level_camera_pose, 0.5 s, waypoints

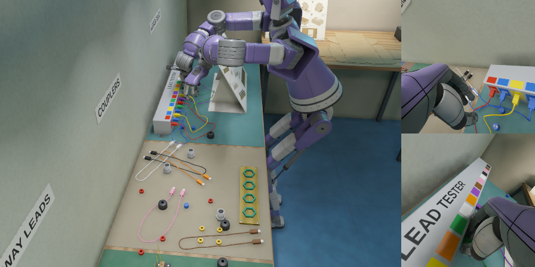R -89 911 1616, -1 100 0, 7 0 100, 12, tips 12 34 124, 21 60 125, 7 60 126, -10 43 56. L -41 788 1313, -1 100 -1, 71 1 70, 21, tips 15 -29 124, 24 -64 126, 6 -64 125, -10 -40 66. Base. Camera 966, 0 60 80, 100 1 0
R478728654499600500507500600012t500500500i500500500m500500500r500500500 L490697578499600499571501570021t500500500i500500500m500500500r500500500 B500500500

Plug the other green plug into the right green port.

R481728654500600500510500599019t502496500i501504500m500504500r500498506 Lm500499500r500500499
